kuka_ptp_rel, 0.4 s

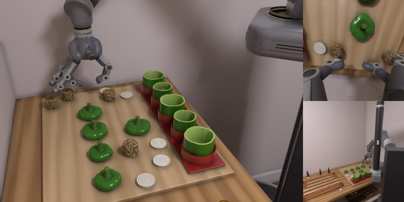R joints -9 59 18 78 -35 54 -27, 670 225 81, -1 0 -100, 70 71 0, 46, tips 0 -36 158, 30 121 161, 0 34 160, -30 124 157. Torso joints 912. Base. Camera 62 1021 569, 36 -79 -50, -91 -41 -1

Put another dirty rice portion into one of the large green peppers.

PTP_REL {A1 -3.11, A2 11.07, A3 -1.14, A4 -23.17, A5 -1.10, A6 13.06, A7 -6.59}
